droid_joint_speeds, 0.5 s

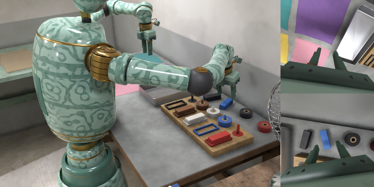R joints 88 41 -80 85 102 -92 48, 616 -233 72, 23 9 -97, 38 -93 0, 56. L joints 117 48 -97 119 -114 108 -137, 440 196 183, 0 0 -100, 13 -99 0, 41. Torso joints 255. Base. Camera -157 -1151 689, 33 83 -45, 91 -40 -8

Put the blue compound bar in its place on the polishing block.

[-0.02, -0.03, 0.00, -0.04, -0.03, 0.02, -0.04, 0.49, 0.00, 0.00, 0.00, 0.00, 0.00, 0.00, 0.00, 0.63, 0.000, 0.000, 0.000, 0.000]
